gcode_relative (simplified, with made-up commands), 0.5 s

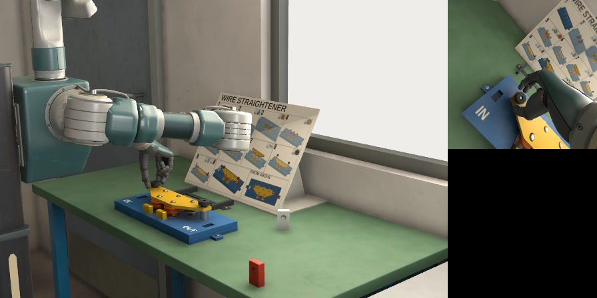R 395 118 80, 0 0 -100, 96 30 0, 39, tips 15 20 124, 24 74 125, 6 74 125, -10 40 66, -22 39 60. Base. Camera -572 -1427 602, 60 76 -23, 78 -62 -2

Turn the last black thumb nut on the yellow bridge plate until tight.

G91 G1 X-1.0 Y-1.2 Z-1.1 A0.1 B0.3 C43.3 S26.9
M100 (thumb) 0.2 6.4 0.0
M100 (index) 0.0 -6.7 0.0
M100 (middle) -0.1 -7.3 0.1
